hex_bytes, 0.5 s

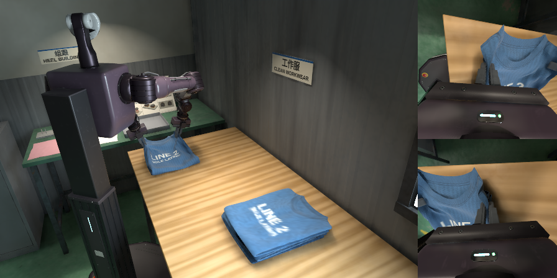R -243 763 1634, -32 95 3, 84 27 46, 6. L -437 763 1545, 17 95 27, 89 -27 37, 7. Base. Camera 842, -3 44 90, 100 6 0

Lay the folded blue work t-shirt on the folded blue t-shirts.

8227CE7228038967F4F718158257207CF87C819F62800800800
